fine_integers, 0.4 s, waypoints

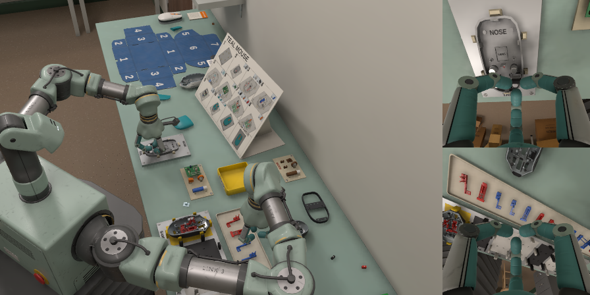R 374 -378 134, 1 0 -100, -65 -76 -1, 13, tips 0 -14 132, 12 7 132, -13 7 133. L 546 142 38, 1 0 -100, -20 -98 -1, 12, tips 0 15 133, 13 -8 133, -10 -6 130. Base. Camera -284 -684 1175, 60 39 -70, 55 -83 1
37422,-37808,13406,-29411,10853,-64,1259,0,-1421,13202,1240,679,13215,-1276,699,13252,54607,14235,3764,-31200,3100,-193,1246,0,1542,13260,1343,-841,13285,-993,-564,13030,0,0,0

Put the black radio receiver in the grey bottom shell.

37419,-37782,13418,-29413,10852,-68,1292,0,-1373,13212,1249,633,13216,-1234,694,13251,54559,14332,3076,-31136,3095,-280,0,0,1226,13072,1082,-388,13048,-981,-548,13025,-3,10,0
